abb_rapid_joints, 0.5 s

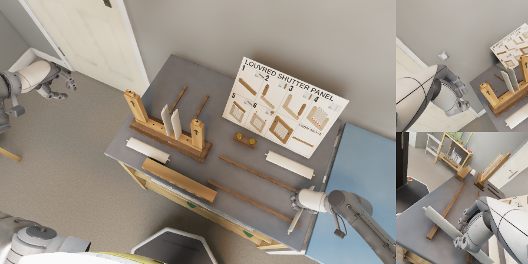R joints 40 93 -71 112 127 -39 -78, 436 -442 48, 0 -1 -100, 21 98 -1, 10, tips 14 21 134, 22 47 128, 6 48 125, -11 43 72. L joints 19 82 19 137 84 -80 38, 504 367 446, 19 -10 -98, -94 27 -21, 15, tips 16 -33 134, 25 -64 136, 6 -64 135, -11 -41 63. Torso joints 736. Base. Camera 184 -133 1100, 40 12 -91, 26 -97 -2
T_ROB_R: MoveAbsJ [40.4,93.1,-71.3,111.7,127.2,-38.8,-77.7], vmax, fine, tool0;
T_ROB_R: g_MoveTo 9.9;
T_ROB_R: Set_thumb [13.8,21.5,134.3];
T_ROB_R: Set_index [22.3,47.2,127.7];
T_ROB_R: Set_middle [5.6,48.0,125.3];
T_ROB_R: Set_ring [-10.9,43.4,71.6];
T_ROB_L: MoveAbsJ [19.2,81.6,18.9,136.6,84.1,-80.2,37.7], vmax, fine, tool0;
T_ROB_L: g_MoveTo 15.1;
T_ROB_L: Set_thumb [15.6,-32.9,134.2];
T_ROB_L: Set_index [25.0,-64.4,135.7];
T_ROB_L: Set_middle [6.2,-63.9,135.3];
T_ROB_L: Set_ring [-11.1,-41.1,63.4];
Set_torso [736.0];
Set_base [0.0,0.0,0.0];

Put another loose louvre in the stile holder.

T_ROB_R: MoveAbsJ [40.6,93.7,-70.9,111.9,127.7,-39.5,-77.6], vmax, fine, tool0;
T_ROB_R: g_MoveTo 10.8;
T_ROB_R: Set_thumb [14.4,26.0,134.3];
T_ROB_R: Set_index [23.8,55.1,131.1];
T_ROB_R: Set_middle [6.1,55.1,130.3];
T_ROB_R: Set_ring [-10.9,43.6,71.8];
T_ROB_L: g_MoveTo 14.9;
T_ROB_L: Set_thumb [16.0,-32.4,134.3];
T_ROB_L: Set_index [25.0,-64.8,135.7];
T_ROB_L: Set_middle [6.2,-63.8,135.3];
T_ROB_L: Set_ring [-11.1,-41.0,63.5];
Set_base [0.0,-0.1,0.0];
